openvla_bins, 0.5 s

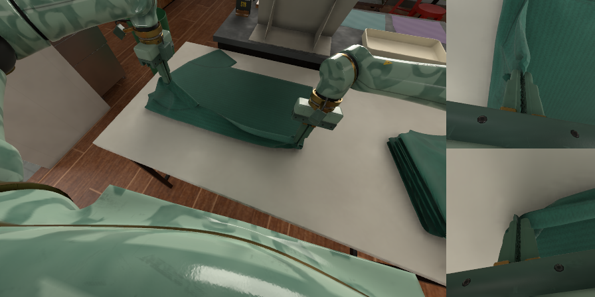R 244 -32 478, -8 66 74, -93 -31 17, 3. L -192 -242 510, 1 47 88, 36 -83 43, 4. Base. Head 15 62. Camera 490, 0 -47 -88

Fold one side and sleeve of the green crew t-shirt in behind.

137 114 146 118 124 130 0 147 95 168 128 128 128 0 128 128 128 128 128
